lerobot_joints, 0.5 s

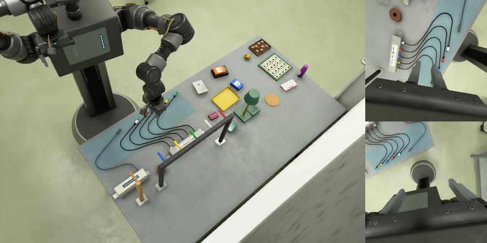R joints 156 23 -89 116 -84 67 -172, 287 -134 523, 0 0 -100, 0 -100 0, 110. L joints 119 18 -117 97 -69 26 94, 538 158 241, 0 0 -100, -96 -29 0, 27. Torso joints 728. Camera 1182 -141 1477, -39 28 -88, 48 87 7
{"right_j1.pos": 156.5, "right_j2.pos": 22.7, "right_j3.pos": -88.8, "right_j4.pos": 115.7, "right_j5.pos": -83.6, "right_j6.pos": 66.7, "right_j7.pos": -171.9, "right_grip.pos": 100, "left_j1.pos": 119.5, "left_j2.pos": 17.8, "left_j3.pos": -117.2, "left_j4.pos": 97.4, "left_j5.pos": -69.1, "left_j6.pos": 25.8, "left_j7.pos": 94.4, "left_grip.pos": 24, "t1.pos": 728.0}

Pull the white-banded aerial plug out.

{"right_j1.pos": 156.6, "right_j2.pos": 22.7, "right_j3.pos": -89.0, "right_j4.pos": 115.6, "right_j5.pos": -83.7, "right_j6.pos": 66.9, "right_j7.pos": -172.2, "right_grip.pos": 100, "left_j1.pos": 106.4, "left_j2.pos": 17.5, "left_j3.pos": -115.9, "left_j4.pos": 81.7, "left_j5.pos": -71.3, "left_j6.pos": 18.5, "left_j7.pos": 141.0, "left_grip.pos": 24, "t1.pos": 727.1}
